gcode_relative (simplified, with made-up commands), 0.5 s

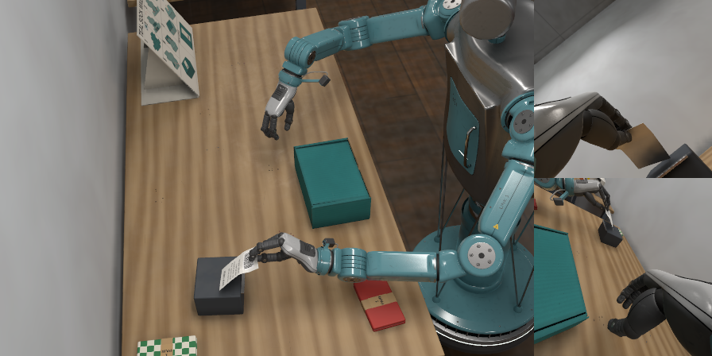R 608 -133 917, 0 0 -100, 82 57 0, 31, tips 15 24 124, 21 70 125, 5 70 125. L 740 294 929, 93 -14 -34, -33 5 -94, 0, tips 12 -42 124, 21 -50 125, 4 -55 125. Base. Camera 782 1239 2119, -6 -70 -71, -98 16 -7

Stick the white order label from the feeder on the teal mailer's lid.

T2 G91 G1 X-6.6 Y0.9 Z25.4 A-0.3 B-3.2 C0.0 S0.0
T2 M100 (thumb) 2.3 0.8 1.1
